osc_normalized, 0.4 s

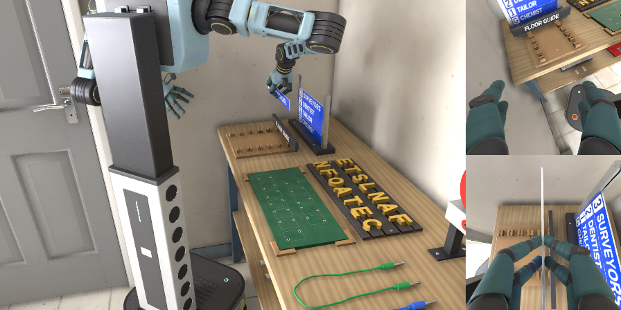R 457 -217 218, 43 37 -82, 65 -76 0, 0, tips 19 -7 130, 19 6 130, -19 7 130, -19 -7 131. L 311 144 158, 35 -63 -69, -93 -33 -17, 112, tips 19 66 131, 19 -66 131, -19 -66 131, -19 66 131. Base. Camera -860 -815 675, 76 47 -45, 51 -86 -5

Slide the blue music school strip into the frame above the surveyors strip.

[0.326, -0.377, 0.276, 0.000, 0.000, 0.000, 1.00, 0.000, 0.000, 0.000, 0.000, 0.000, 0.000, 0.000, 0.000, 0.000, 0.000, 0.000, 0.000, 0.001, -0.002, 0.000, 0.000, 0.000, 0.000, -1.00, 0.000, 0.000, 0.000, 0.000, 0.000, 0.000, 0.000, 0.000, 0.000, 0.000, 0.000, 0.000, 0.000, 0.000, 0.000]
